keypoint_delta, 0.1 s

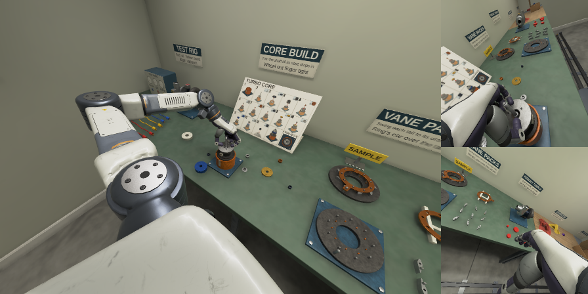R 530 247 -362, 0 100 0, 84 0 55, 96, tips 15 -12 123, 21 106 124, 4 106 125, -13 107 122, -28 104 102. L 28 449 475, -3 97 -24, -99 0 12, 18, tips 17 -24 106, 17 -70 108, 6 -44 73, -10 -40 62, -22 -39 56. Base. Head 57 43. Camera 1423, 0 69 73, 100 0 0

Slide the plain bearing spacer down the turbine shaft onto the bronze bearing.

L500499500505500499496500500t499500501i500500500m500501501r500500503l500500503 B500500500 E499500
